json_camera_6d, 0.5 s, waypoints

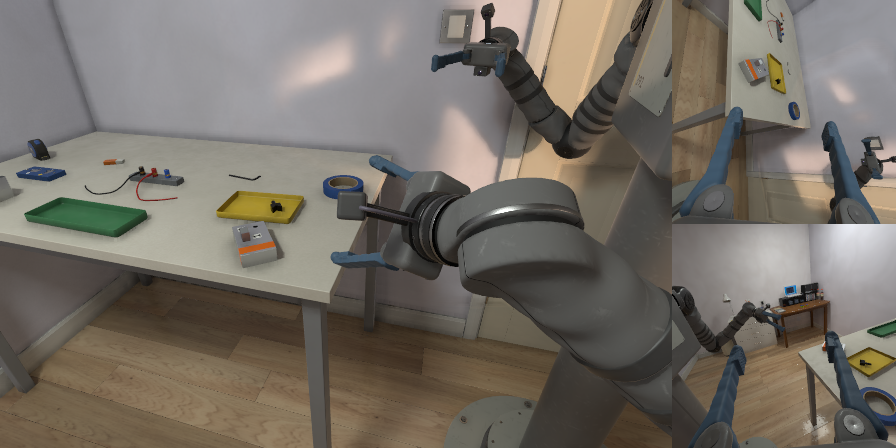R 282 -342 784, -57 47 -67, -82 -28 50, 124. L 36 -16 491, -38 -12 92, 37 -93 3, 124. Camera 427, -1 -87 -50
{"right": {"position": [0.282, -0.342, 0.784], "rotation": [-0.046, -0.834, -0.550, -0.821, -0.282, 0.496], "gripper": 0.124}, "left": {"position": [0.036, -0.016, 0.491], "rotation": [-0.847, -0.355, -0.396, 0.373, -0.927, 0.034], "gripper": 0.124}}

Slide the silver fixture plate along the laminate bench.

{"right": {"position": [0.282, -0.342, 0.784], "rotation": [-0.046, -0.834, -0.550, -0.821, -0.282, 0.496], "gripper": 0.124}, "left": {"position": [-0.020, -0.023, 0.557], "rotation": [-0.902, 0.242, -0.358, -0.254, -0.967, -0.014], "gripper": 0.124}}
